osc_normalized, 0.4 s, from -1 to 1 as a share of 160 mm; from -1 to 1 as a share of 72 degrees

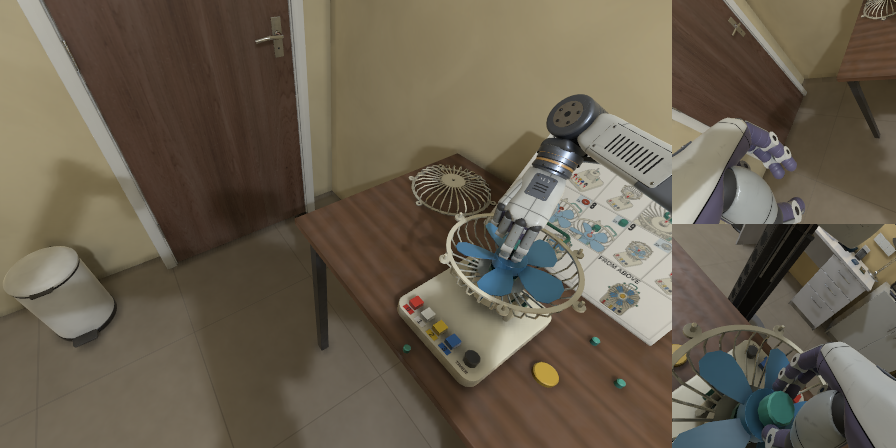R 586 -236 195, 0 1 -100, -85 53 1, 33, tips 15 23 124, 24 71 125, 6 71 125, -10 40 66, -21 39 60. L 280 451 425, 0 -1 -100, -100 0 0, 26, tips 15 -26 124, 24 -67 126, 6 -67 125, -10 -40 66, -22 -39 59. Base. Head 10 44. Camera 131 16 638, 71 13 -69, 17 -98 0

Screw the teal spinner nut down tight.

[0.000, 0.000, 0.000, 0.000, 0.000, 0.000, 0.74, 0.000, 0.000, 0.001, 0.000, -0.043, 0.000, 0.000, -0.046, 0.000, 0.000, 0.000, 0.000, 0.000, 0.000, 0.000, 0.000, 0.000, 0.000, 0.000, 0.000, 0.000, 0.44, 0.000, 0.000, 0.000, 0.000, 0.000, 0.000, 0.000, 0.000, 0.000, 0.000, 0.000, 0.000, 0.000, 0.000, 0.000, 0.000, 0.000, 0.000, 0.000, 0.000]
